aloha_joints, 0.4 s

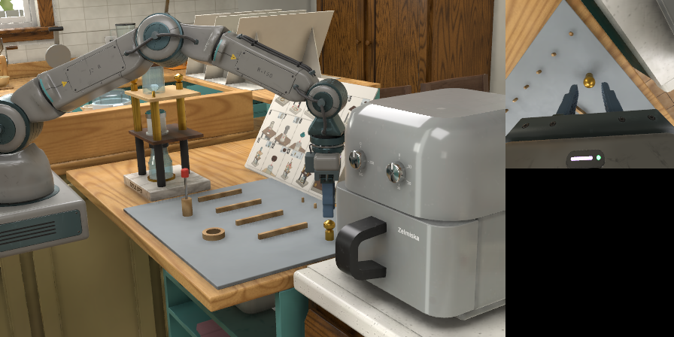R joints 30 60 -19 58 18 65 -9, 585 -425 968, 0 0 -100, -62 -78 0, 39. Torso joints 599. Base. Camera -153 -1482 1422, 46 85 -27, 87 -48 -5
[0.529, 1.047, -0.330, 1.007, 0.316, 1.129, -0.163, 0.36, 0.599, 0.000, 0.000, 0.000]

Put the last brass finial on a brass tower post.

[0.524, 1.068, -0.326, 1.027, 0.318, 1.081, -0.163, 0.36, 0.599, 0.000, 0.000, 0.000]
